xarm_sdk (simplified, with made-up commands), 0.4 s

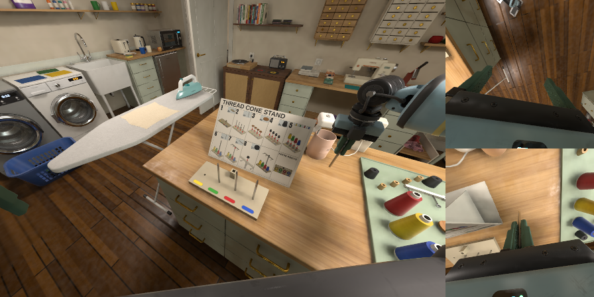R 488 -459 209, -3 -2 -100, -59 -81 3, 7. L 280 396 311, 0 0 -100, -43 90 0, 110. Base. Camera 146 -8 566, 74 -7 -67, -10 -100 0
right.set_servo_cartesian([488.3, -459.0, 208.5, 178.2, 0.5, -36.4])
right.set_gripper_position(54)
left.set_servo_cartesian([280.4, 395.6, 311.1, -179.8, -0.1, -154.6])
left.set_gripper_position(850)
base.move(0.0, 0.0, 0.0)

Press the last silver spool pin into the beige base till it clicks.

right.set_servo_cartesian([506.1, -359.0, 210.4, 178.4, 0.7, -36.3])
right.set_gripper_position(0)
left.set_servo_cartesian([280.5, 395.6, 311.2, -179.8, -0.1, -154.6])
